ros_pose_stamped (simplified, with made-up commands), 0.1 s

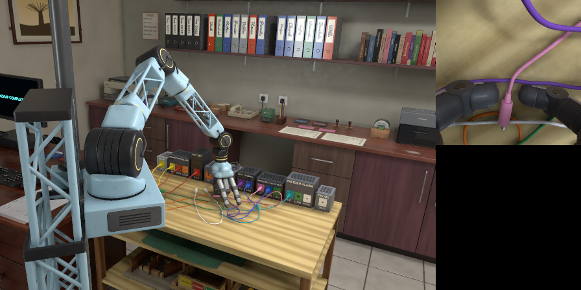R 562 468 805, 1 -8 -100, 8 -99 8, 18, tips 0 -21 158, 30 125 157, 0 20 160, -30 125 157. Base. Camera -9 -986 1565, 33 89 -31, 94 -34 4
pose: {position: {x: 0.5620, y: 0.4682, z: 0.8049}, orientation: {x: 0.998, y: 0.043, z: 0.005, w: 0.040}}
gripper: {position: 0.0183}
thumb: {thumb_x: 0.0000, thumb_y: -0.0214, thumb_z: 0.1576}
index: {index_x: 0.0303, index_y: 0.1246, index_z: 0.1568}
middle: {middle_x: 0.0000, middle_y: 0.0202, middle_z: 0.1601}
ring: {ring_x: -0.0303, ring_y: 0.1247, ring_z: 0.1568}
base: {forward: 0.0000, left: 0.0000, turn_left: 0.000}

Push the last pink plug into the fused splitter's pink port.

pose: {position: {x: 0.5621, y: 0.4685, z: 0.8066}, orientation: {x: 0.998, y: 0.043, z: 0.004, w: 0.041}}
gripper: {position: 0.0168}
thumb: {thumb_x: 0.0000, thumb_y: -0.0204, thumb_z: 0.1586}
index: {index_x: 0.0303, index_y: 0.1238, index_z: 0.1576}
middle: {middle_x: 0.0000, middle_y: 0.0182, middle_z: 0.1601}
ring: {ring_x: -0.0303, ring_y: 0.1248, ring_z: 0.1567}
base: {forward: 0.0001, left: 0.0000, turn_left: 0.001}
